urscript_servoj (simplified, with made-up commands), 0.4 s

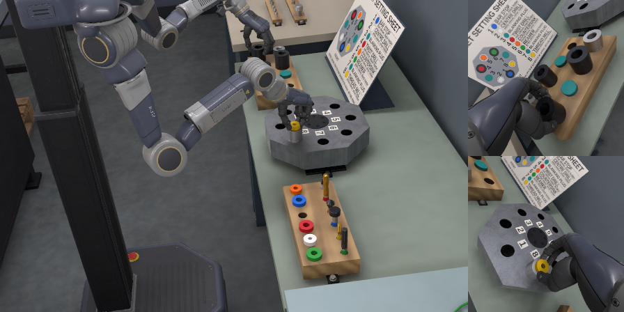R joints 26 22 -47 96 21 -71 -5, 507 -67 914, 3 3 -100, 86 50 3, 20, tips 15 29 124, 22 65 126, 4 63 125, -10 43 56, -22 42 51. L joints 64 37 -27 63 51 -83 -70, 469 482 879, 0 -1 -100, -87 50 0, 41, tips 15 -19 124, 25 -74 125, 6 -75 125, -10 -41 61, -21 -40 56. Torso joints 662. Base. Camera 302 -1462 1820, 2 81 -58, 99 -8 -9
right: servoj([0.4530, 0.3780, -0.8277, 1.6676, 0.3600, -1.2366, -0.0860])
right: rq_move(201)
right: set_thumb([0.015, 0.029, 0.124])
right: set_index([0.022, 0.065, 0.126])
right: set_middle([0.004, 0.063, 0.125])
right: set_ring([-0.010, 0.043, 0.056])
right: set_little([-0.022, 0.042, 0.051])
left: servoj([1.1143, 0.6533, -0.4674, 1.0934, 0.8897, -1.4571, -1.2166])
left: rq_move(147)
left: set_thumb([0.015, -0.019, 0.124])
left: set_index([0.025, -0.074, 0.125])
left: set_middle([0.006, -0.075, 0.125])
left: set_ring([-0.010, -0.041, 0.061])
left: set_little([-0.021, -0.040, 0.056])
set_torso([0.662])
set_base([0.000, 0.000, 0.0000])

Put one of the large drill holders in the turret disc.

right: servoj([0.4529, 0.3787, -0.8271, 1.6673, 0.3611, -1.2399, -0.0857])
right: rq_move(210)
right: set_thumb([0.015, 0.028, 0.124])
right: set_index([0.022, 0.066, 0.126])
right: set_middle([0.004, 0.064, 0.125])
right: set_little([-0.021, 0.042, 0.051])
left: servoj([1.1178, 0.6709, -0.4609, 1.1492, 0.8903, -1.5100, -1.1710])
left: rq_move(187)
left: set_thumb([0.018, -0.058, 0.111])
left: set_index([0.022, -0.055, 0.120])
left: set_middle([0.006, -0.055, 0.119])
left: set_ring([-0.010, -0.042, 0.058])
left: set_little([-0.021, -0.040, 0.054])
set_base([0.000, 0.000, 0.0001])
